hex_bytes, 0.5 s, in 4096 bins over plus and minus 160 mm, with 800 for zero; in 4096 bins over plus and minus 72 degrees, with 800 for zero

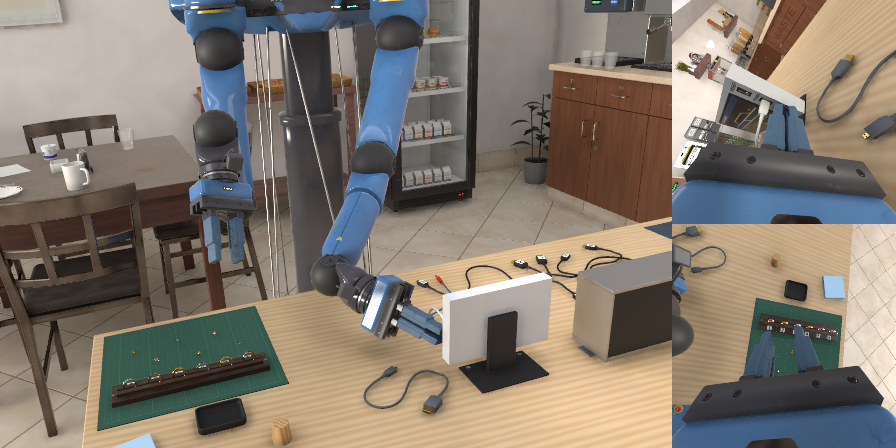R -205 380 890, 8 81 -58, -78 -31 -55, 30. L 129 502 815, 74 19 -64, -37 91 -16, 7. Camera 566, -2 35 94, 100 6 0

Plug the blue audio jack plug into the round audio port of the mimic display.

806801804800800800AE77EE80A7F67FC7F8805FFF
